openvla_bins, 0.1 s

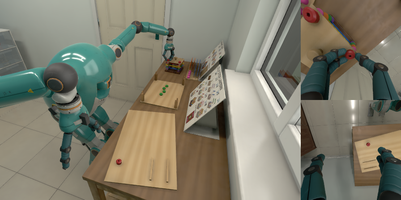R -215 141 515, -3 82 57, 31 -53 78, 126, tips 0 -75 146, 12 74 147, -12 74 147. L 165 -382 1513, -2 82 57, -93 20 -32, 18, tips 0 18 146, 12 -19 147, -12 -15 145. Base. Camera 666, 3 -82 -57

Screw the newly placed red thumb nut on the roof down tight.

128 128 128 128 128 128 255 128 128 128 128 128 128 128 128 128 128 128 128 128 128 128 52 128 130 128 128 127 128 128 126 128 128 128 128
